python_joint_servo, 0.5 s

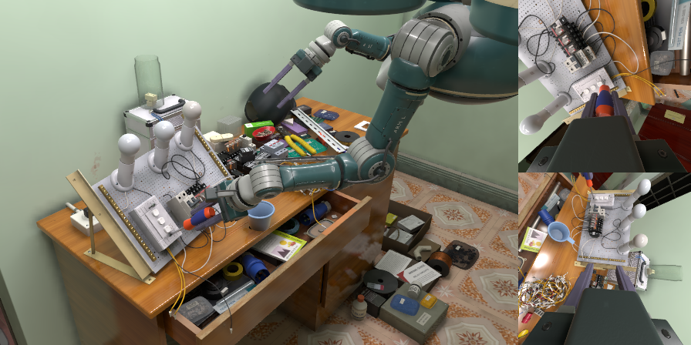R joints 53 8 -57 88 -137 64 128, 439 96 431, 44 57 -69, 75 19 63, 42. L joints 9 3 57 86 -149 60 10, 360 455 265, 73 17 -66, -68 30 -67, 25. Torso joints 684. Camera -317 1025 909, 56 -65 -51, -75 -66 0
right.servo_j([0.917, 0.143, -0.989, 1.537, -2.397, 1.124, 2.226])
right.gripper.move(0.042)
left.servo_j([0.164, 0.045, 1.002, 1.494, -2.604, 1.051, 0.172])
left.gripper.move(0.025)
torso.move(0.684)

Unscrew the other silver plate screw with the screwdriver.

right.servo_j([0.918, 0.144, -0.988, 1.534, -2.395, 1.124, 2.223])
left.servo_j([0.305, -0.004, 1.174, 1.469, -2.688, 1.143, 1.223])
left.gripper.move(0.000)
